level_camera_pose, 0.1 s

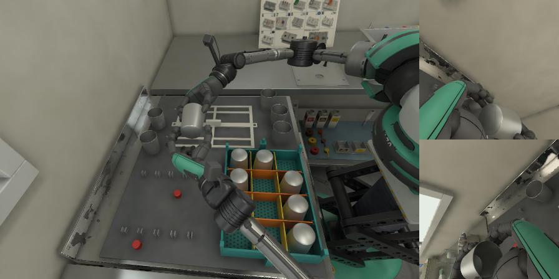R -68 377 432, -9 1 -100, -86 50 8, 51, tips 15 13 124, 24 79 125, 6 79 125, -10 42 56, -22 41 51. L -70 379 369, 8 -5 100, 98 -18 -9, 62, tips 15 -8 125, 23 -85 126, 6 -85 126, -10 -41 66, -21 -39 59. Base. Camera 624, -5 74 67, 100 7 0
R483594358491501400414550508051t500500500i500500500m500500500r500500500l500500500 L483595342508495600598482491062t500500500i500500500m500500500r500500500l500500500 B500500500

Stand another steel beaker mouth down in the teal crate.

R483594358491501400414550508036t502522496i499488498m500489497l501499501 L483595343508495600598482491043t500490500i500511500m500512500l499500499
